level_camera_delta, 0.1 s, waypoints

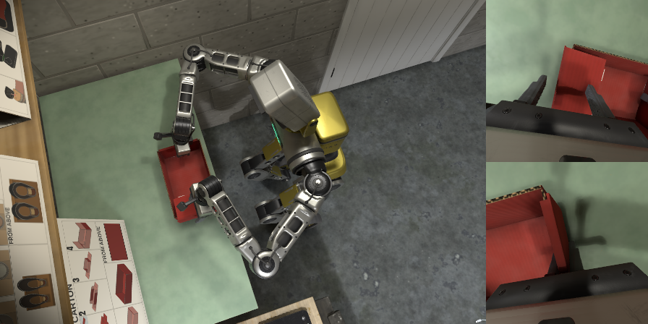R -272 1445 581, -22 97 -7, -31 0 95, 9. L -185 1361 327, -33 94 -11, -32 0 95, 76. Base. Camera 1464, -1 94 35, 100 1 0

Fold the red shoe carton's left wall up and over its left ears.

R498509500499499503499 L498505503500500499500 B500500499
